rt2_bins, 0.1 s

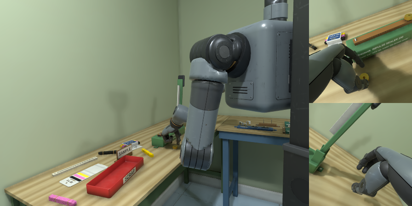R 775 -198 171, 30 18 -94, 81 46 35, 37, tips 17 20 124, 26 73 125, 6 74 124, -13 40 67. L 543 132 38, 17 -33 -93, -80 -60 7, 18, tips 16 -23 123, 26 -70 125, 6 -44 73, -13 -40 66. Camera -396 584 392, 93 -35 -13, -36 -93 -5

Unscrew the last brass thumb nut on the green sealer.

0 128 128 128 128 128 128 157 128 128 128 128 128 128 128 128 128 128 128 128 134 125 144 128 128 128 207 128 128 128 128 128 128 128 128 128 128 128 128
